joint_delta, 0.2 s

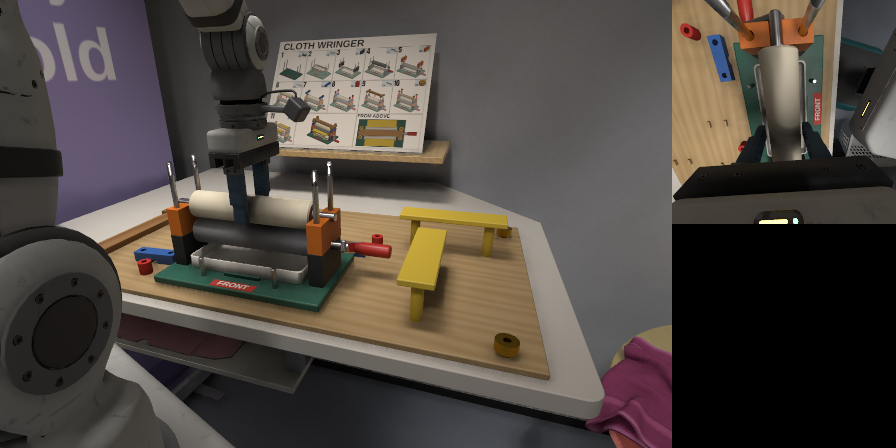R joints -25 4 129 0 47 -84, 386 154 115, -1 0 -100, -95 -33 1, 51. Torso joints 380. Camera 41 -282 299, 73 58 -36, 62 -79 -2

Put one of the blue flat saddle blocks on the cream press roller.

R500500500500500500506
